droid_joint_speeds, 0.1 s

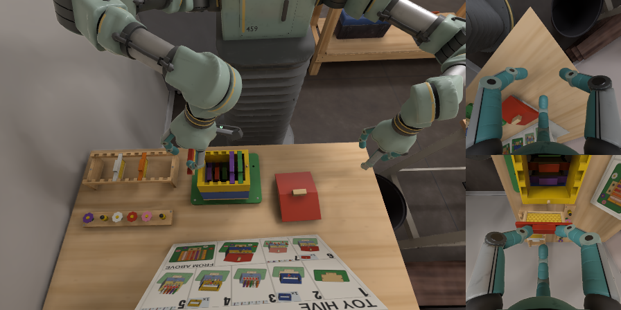R joints 117 28 -113 94 -120 121 -132, 517 -230 221, 0 -38 -93, 86 -47 19, 37, tips 0 -28 147, 25 16 147, -19 11 145. L joints 79 52 -74 104 -137 122 87, 488 288 104, 0 0 -100, 21 98 0, 59, tips 0 38 146, 33 -19 147, -33 -19 147. Torso joints 318. Base. Camera 781 -106 705, -46 -1 -89, 3 100 -3

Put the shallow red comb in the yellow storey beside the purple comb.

[-0.08, -0.45, 0.07, -0.33, 0.09, 0.03, 0.10, 0.85, 0.000, 0.000, 0.000, 0.000, 0.000, 0.000, 0.000, 0.000, 0.000, 0.00, 0.00, 0.00, 0.00, 0.00, 0.00, 0.00, 0.58, 0.000, 0.000, 0.000, 0.000, 0.000, 0.000, 0.000, 0.000, 0.000, 0.000, 0.000, 0.000, 0.00]
